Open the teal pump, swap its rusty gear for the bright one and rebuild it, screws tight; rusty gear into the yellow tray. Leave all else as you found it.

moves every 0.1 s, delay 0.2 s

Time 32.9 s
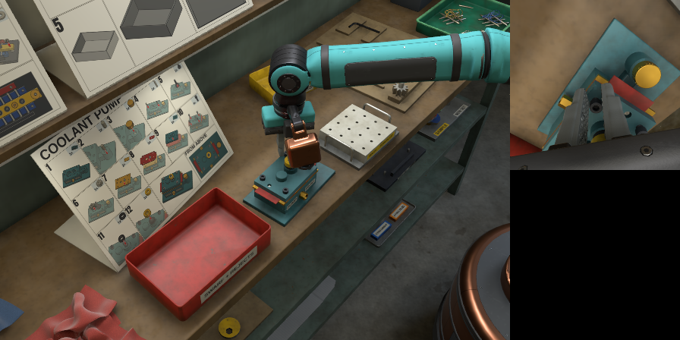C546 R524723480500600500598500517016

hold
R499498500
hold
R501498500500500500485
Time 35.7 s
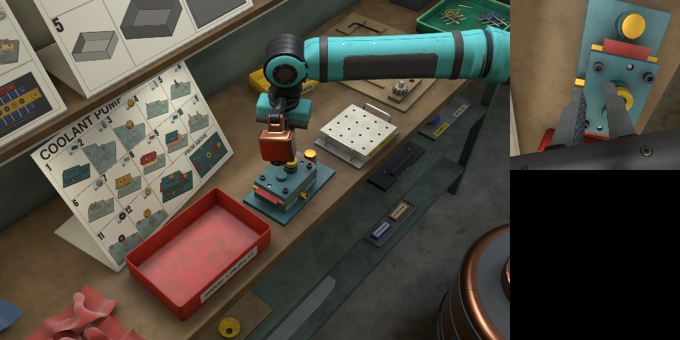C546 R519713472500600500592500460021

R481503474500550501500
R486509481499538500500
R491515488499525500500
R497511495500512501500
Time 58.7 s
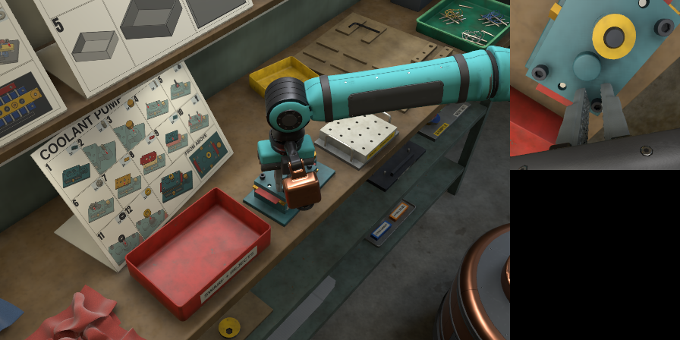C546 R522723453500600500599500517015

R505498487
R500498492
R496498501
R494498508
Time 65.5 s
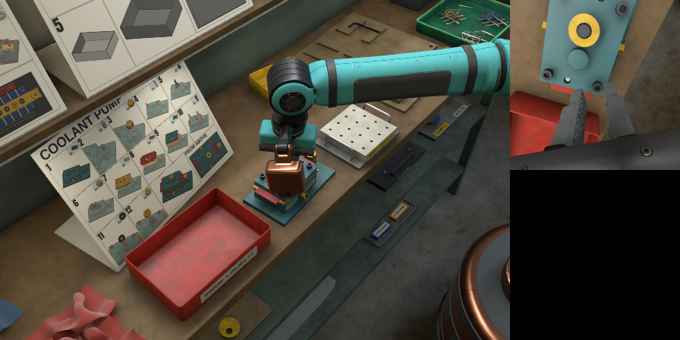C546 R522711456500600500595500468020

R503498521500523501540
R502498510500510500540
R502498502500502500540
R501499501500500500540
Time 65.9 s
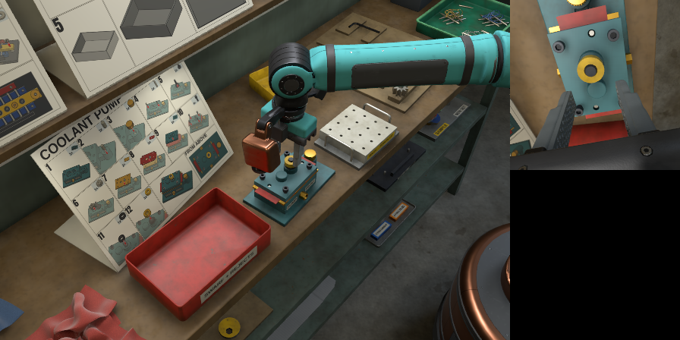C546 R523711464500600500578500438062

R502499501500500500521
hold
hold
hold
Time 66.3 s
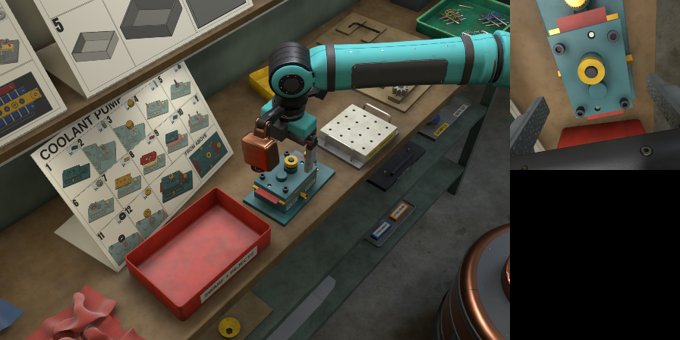C546 R523711464500600500578500438104

hold
R501506501
R501514501
R501521501
R501523500
R501524500
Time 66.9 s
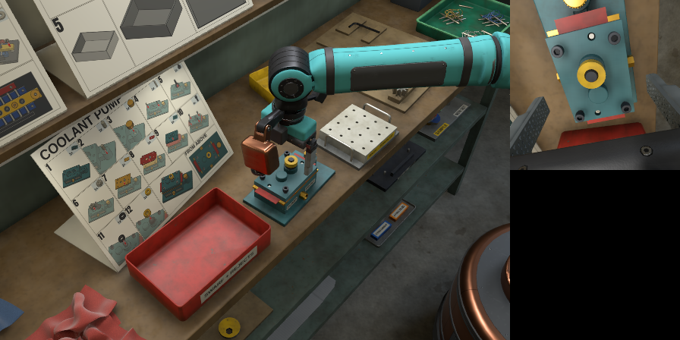C546 R522716464500600500578500438104

R501524500500500501500
R501521501
R501517501
R501510501
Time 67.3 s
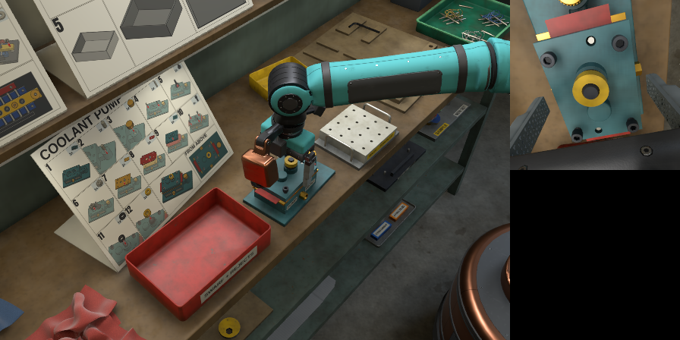C546 R522725464500600500578500438104

hold
hold
hold
R501498500500500500460
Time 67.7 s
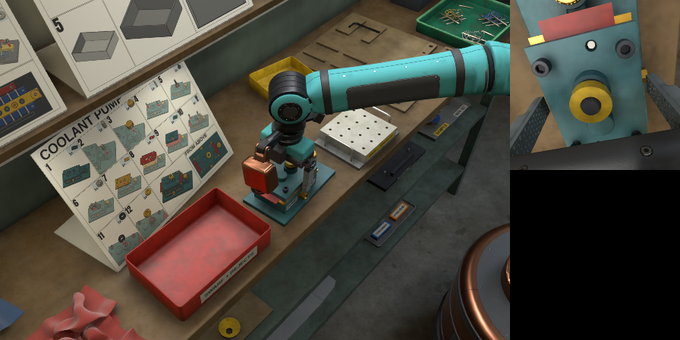C546 R522728465500600500578500438104

R501498500500500500460
R501498500500500500460
R501498501500500500490
R501498501500500500490
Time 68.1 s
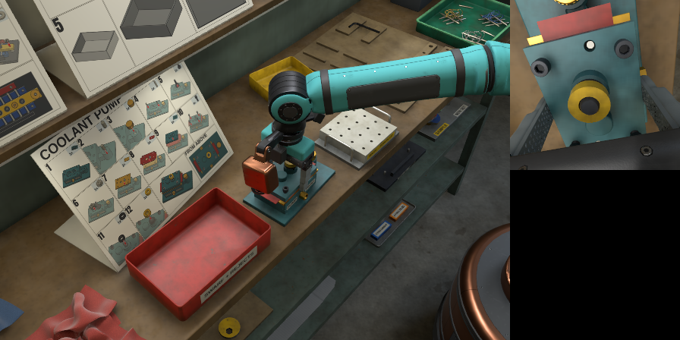C546 R522727464500600500578500438088

R501498501500500500490
hold
hold
hold
R501498500
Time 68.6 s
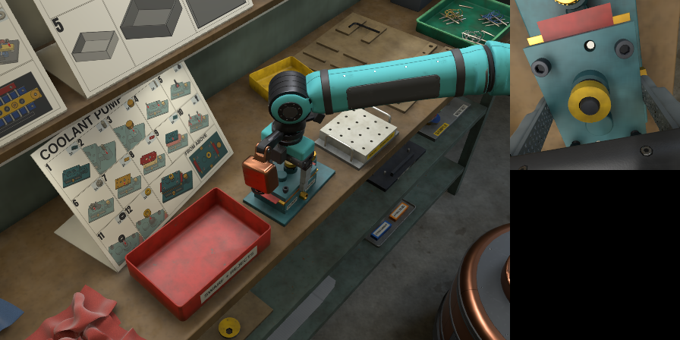C546 R522727465500600500578500438088

hold
hold
hold
R501495500
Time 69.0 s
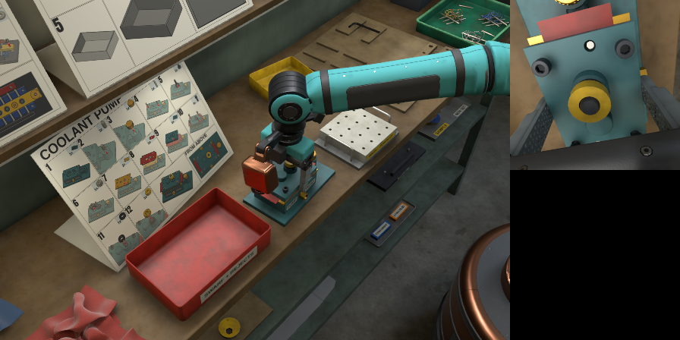C546 R522727464500600500578500438088

R501492500
R501489501
R502487501
R502487501
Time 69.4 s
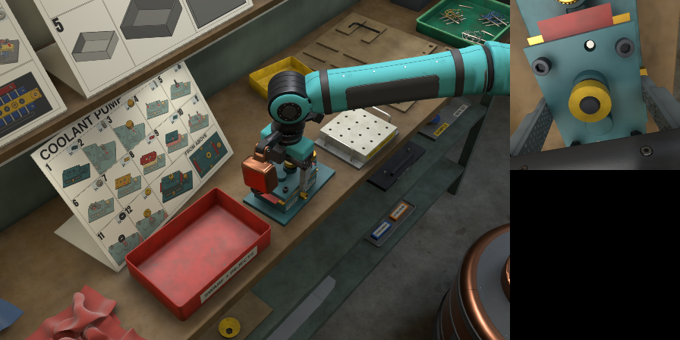C546 R522727464500600500578500438088

hold
R501492500
hold
hold
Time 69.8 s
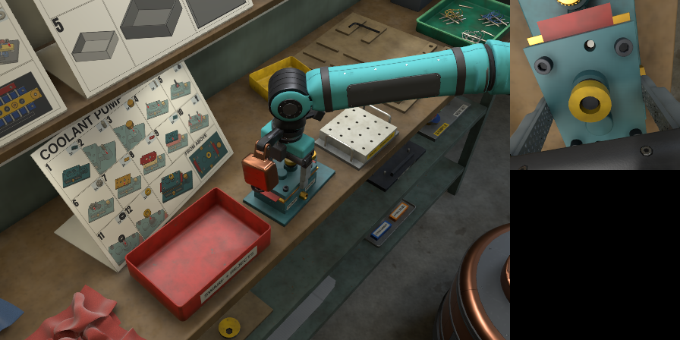C546 R522726465500600500578500438088

hold
R501486501
R501477500
R502464500
R502457501
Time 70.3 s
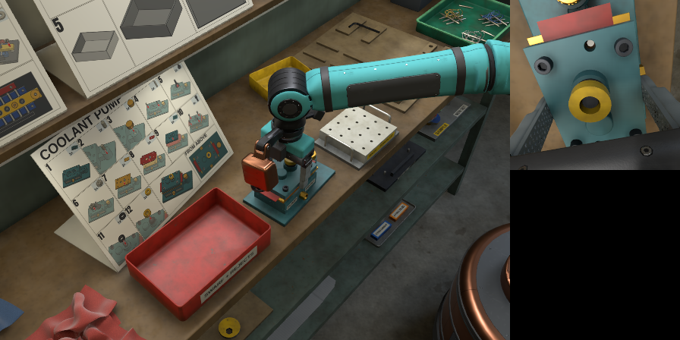C546 R522724464500600500578500438088

R503452503
R504457506
R510467514
R517477524
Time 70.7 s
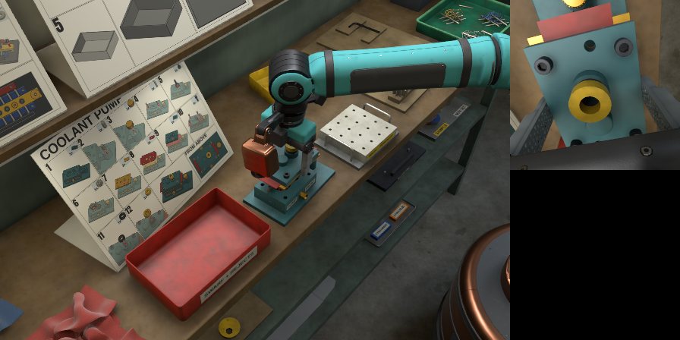C546 R523711465500600500578500438088

R525484537
R531487546
R535492553
R537494556
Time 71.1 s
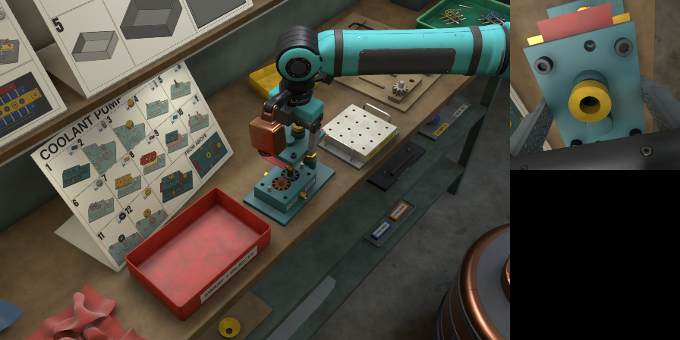C546 R529705474500600500578500438088

R538496557
R539496557
R539495557
R539495557
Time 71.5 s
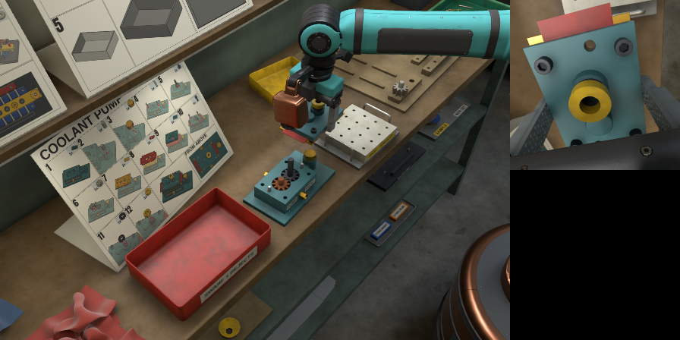C546 R541705494500600500578500438088

R538496558501501500500
R538496558
R538496558
R539495557
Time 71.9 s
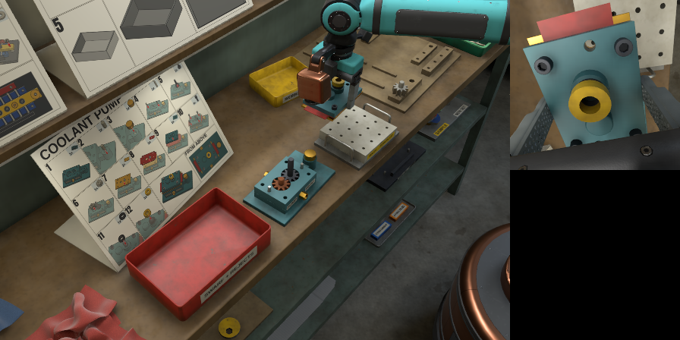C546 R555706514500600500578500438088

R539496557500501500500
R538496557
R538496557
R538497557
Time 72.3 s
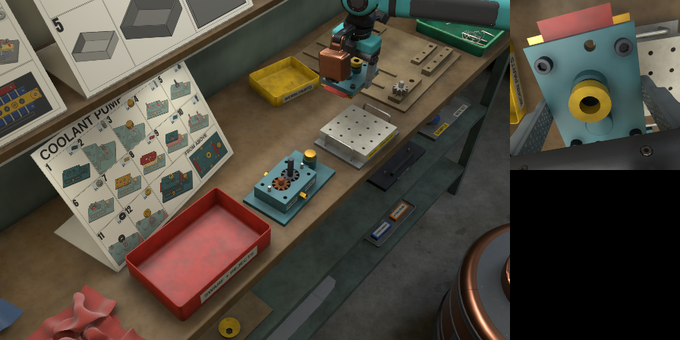C546 R568706535499600500578500437088

R538498557
R537500556
R534506551
R529512544
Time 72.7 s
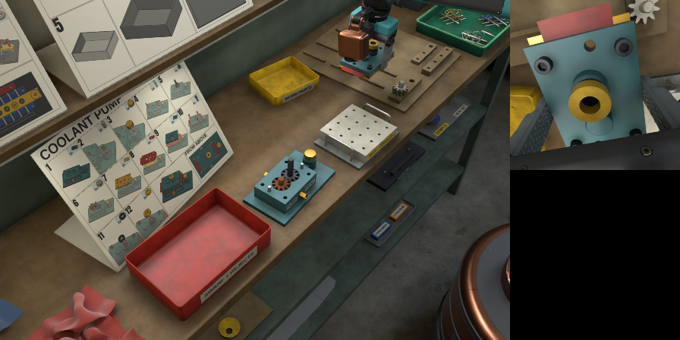C546 R582708555499600500578500437088

R522520533
R515526523
R508532512
R504535504
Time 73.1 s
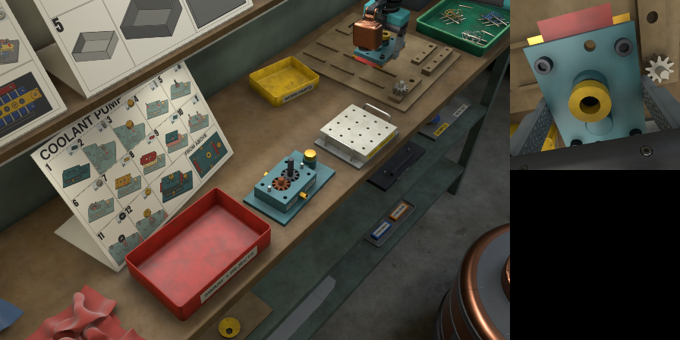C546 R592714571499600500577500437088

R501531500
R500523499500501500500
R500510499
hold
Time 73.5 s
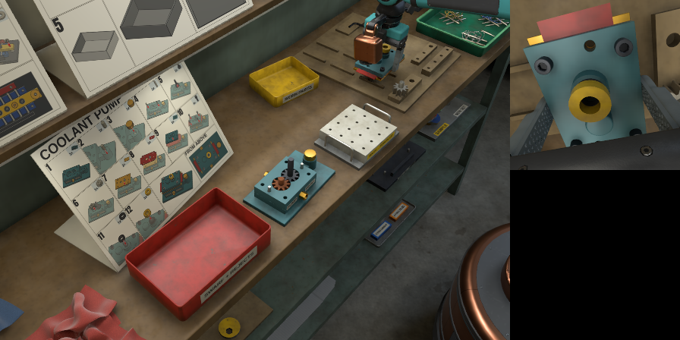C546 R593728573500600500577500437088

hold
hold
hold
hold
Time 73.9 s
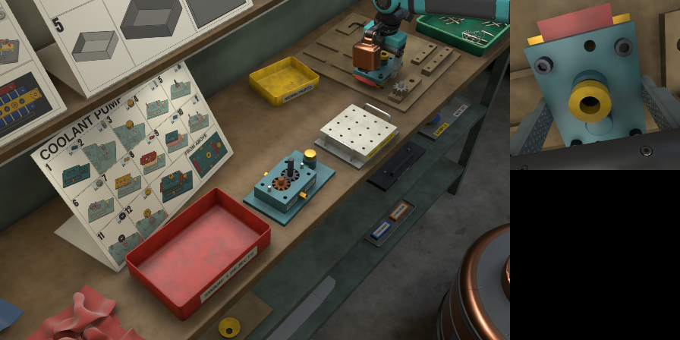C546 R593731573500600500577500436088

hold
R500494498
R499494497
hold
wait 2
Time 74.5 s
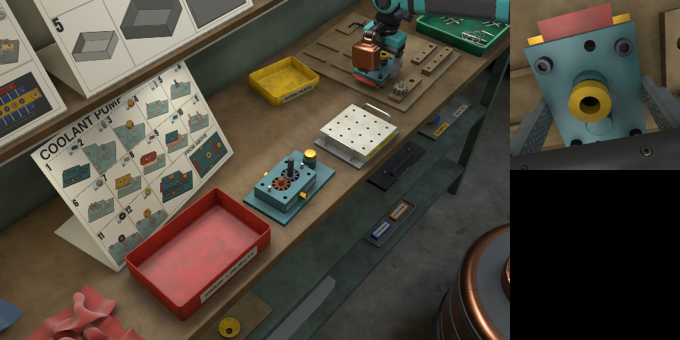C546 R593731573500600500577500436088

hold
R502495499
R504496499
R505498499
R503499498
R501500498
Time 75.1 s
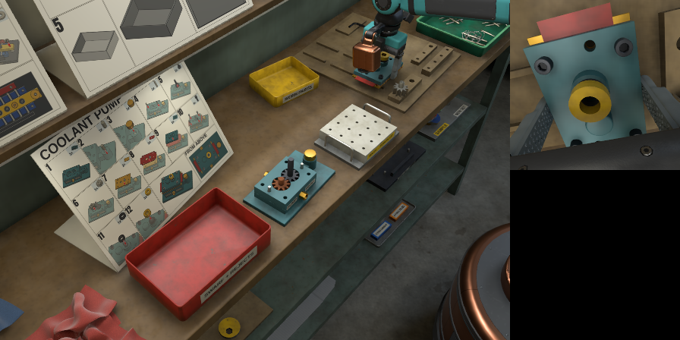C546 R593732573499600500577500436088

R500501498
R501501499
R501500499
R501500499
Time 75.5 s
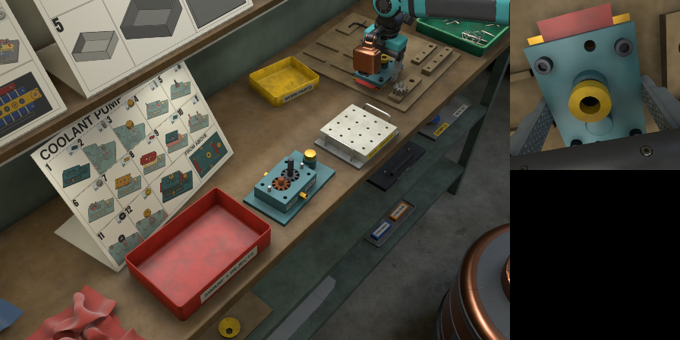C546 R594734573500600500577500436088

R500501499
R500494499500500500500
hold
hold
hold
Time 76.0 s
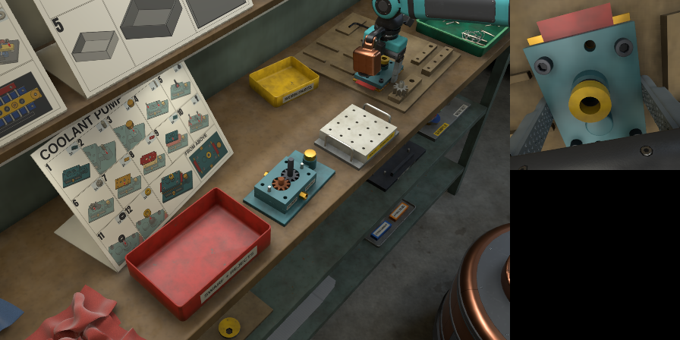C546 R594734573500600500577500436088

hold
hold
R501494499500500500516
R501499499
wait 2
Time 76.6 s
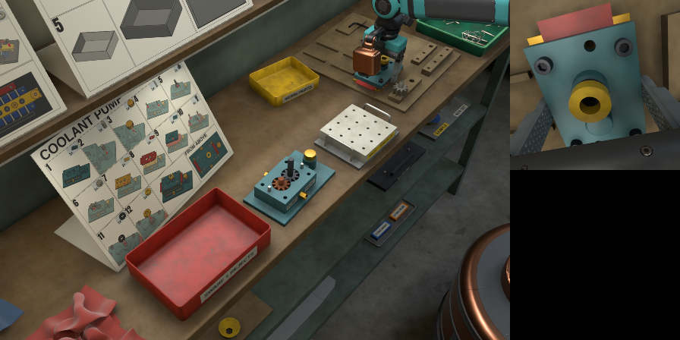C546 R594733573500600500577500436104

hold
R500492499
R500480499
R500466498
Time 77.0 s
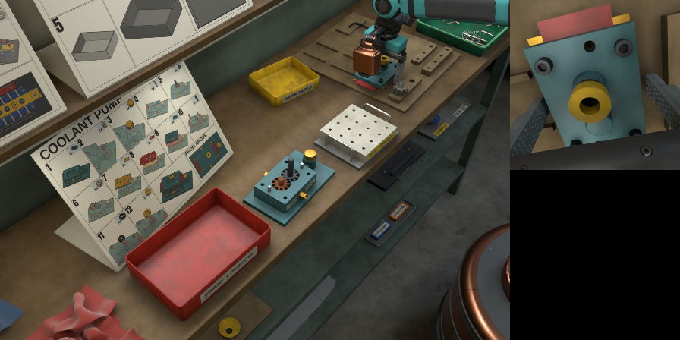C546 R594734573500600500577500436104

R500455497
R496452492
R491457484
R481468470
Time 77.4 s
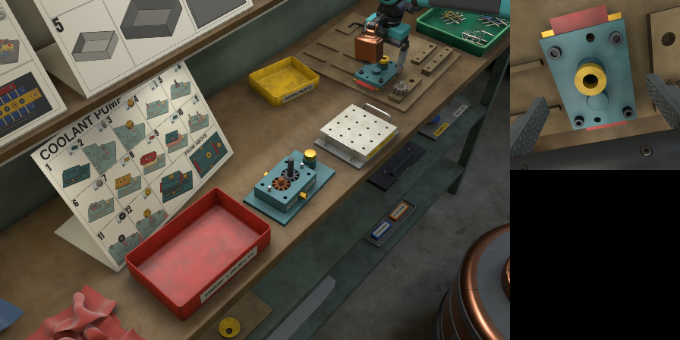C546 R593720572500600500577500436104

R472477455501500500500
R464486443
R461493437
R459498435500499500500
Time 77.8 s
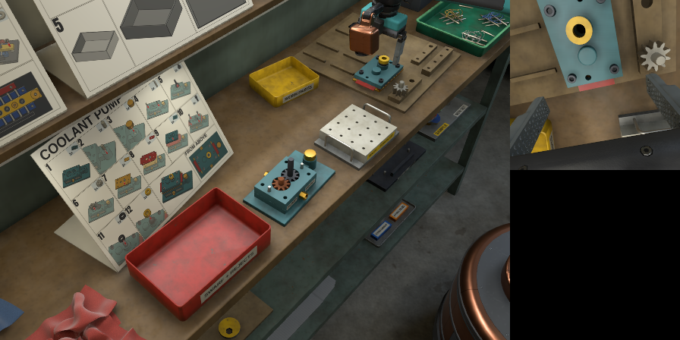C546 R584711558500600501577500436104

R458501434
R458501433
R458501433499499501460
R458500433499499501460
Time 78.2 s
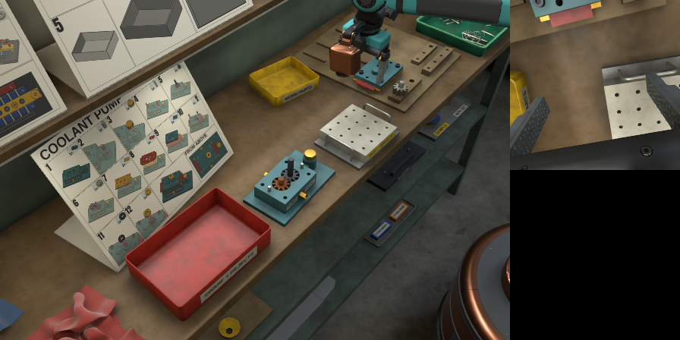C546 R569711535500600501577500437104

R458500434499499501460
R458501434499500500460
R458501434499500500475
R458501434
